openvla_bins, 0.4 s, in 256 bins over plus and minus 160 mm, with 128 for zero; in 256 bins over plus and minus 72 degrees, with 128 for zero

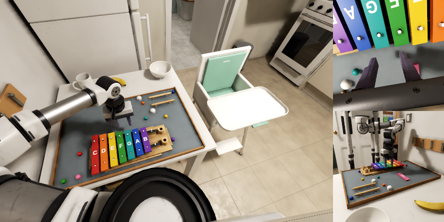R -196 60 664, 0 62 78, -95 24 -19, 43. Base. Camera 646, 0 -62 -79

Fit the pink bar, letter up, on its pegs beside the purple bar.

74 92 175 128 128 128 99 128 128 128
